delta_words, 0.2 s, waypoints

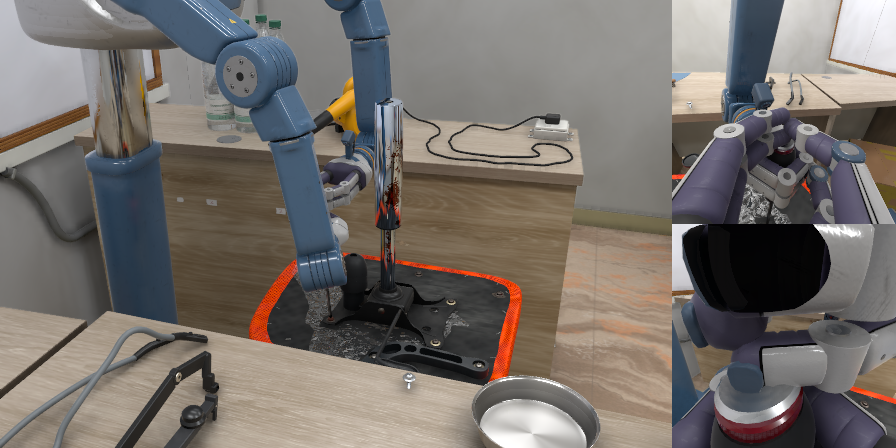R -34 532 1199, -1 3 100, 99 -10 2, 0, tips 0 2 138, 12 -32 63, -12 -32 62. L -40 477 1131, -50 12 -86, -87 0 50, 0, tips 0 8 144, 12 -2 146, -12 1 144. Camera 1364, -1 42 91, 100 2 0

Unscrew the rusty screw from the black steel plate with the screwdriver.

R right 1 down 4 near 1 tipaway 2 cw 4 tipleft 3t500508497i500545459m500550461 L right 3 down 3 near 1 tipaway 0 open 1t500498500i500501500m500495502
